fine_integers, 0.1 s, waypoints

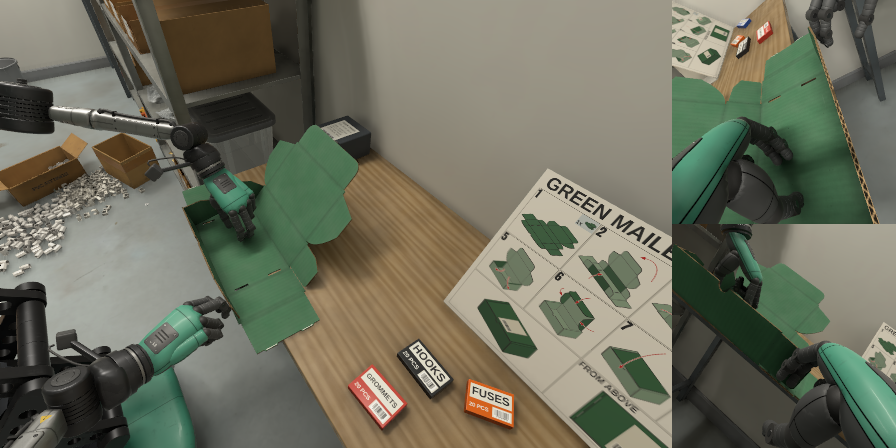R 402 -191 813, 48 19 -86, 83 24 51, 48, tips 15 16 124, 23 79 125, 6 78 125, -10 40 66, -21 39 60. L 535 10 818, 0 0 -100, -27 96 0, 38, tips 15 -21 124, 24 -73 126, 6 -75 125, -10 -40 66, -21 -39 60. Base. Camera 419 -568 1394, 40 58 -72, 83 -56 1
40199,-19058,81318,16551,22415,6545,4751,1536,1588,12431,2347,7860,12535,615,7818,12491,-975,3990,6556,-2088,3928,5954,53504,978,81761,-4296,31084,-5,3836,1499,-2059,12441,2357,-7285,12566,629,-7506,12544,-977,-3979,6571,-2142,-3901,5956,0,0,0

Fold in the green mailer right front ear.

43642,-18748,81690,18282,23220,6933,4950,1546,1468,12409,2345,7979,12536,617,8015,12503,-977,4021,6620,-2041,3933,5980,53362,1238,80222,-4332,31134,382,4252,1490,-2150,12412,2380,-8344,12721,634,-7687,12615,-1016,-3985,6543,-2128,-3957,5931,-38,-3,-1
